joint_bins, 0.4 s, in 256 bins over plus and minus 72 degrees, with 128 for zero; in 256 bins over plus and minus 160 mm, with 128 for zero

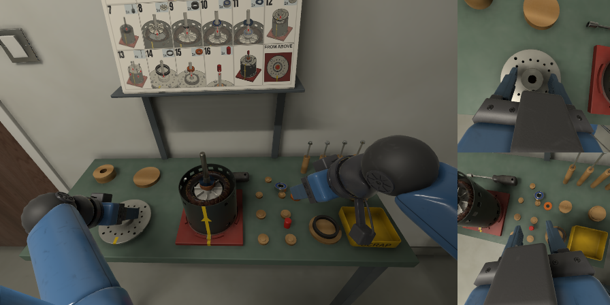R joints -35 -15 123 -11 -75 19, 413 -33 941, 55 16 -82, 28 -96 0, 50. L joints 43 1 87 29 -66 -56, 469 443 824, 57 -7 -82, -12 -99 0, 66. Torso joints 754. Base. Camera 105 140 1314, 77 -1 -64, -5 -100 -5

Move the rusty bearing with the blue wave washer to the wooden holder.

116 144 121 133 121 119 135 129 128 130 128 126 128 178 128 128 128 128
